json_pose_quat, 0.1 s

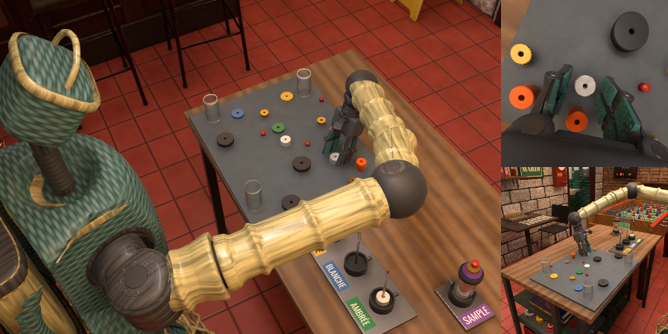R 774 -43 880, -32 2 -95, 6 100 0, 46. Base. Camera -52 -792 2124, 37 54 -76, 77 -63 -7
{"arm": {"position": [0.774, -0.043, 0.880], "rotation": [0.164, -0.027, -0.986, -0.005], "gripper": 0.046}, "base": [0.000, 0.000, 0.000]}

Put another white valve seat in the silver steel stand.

{"arm": {"gripper": 0.022}}
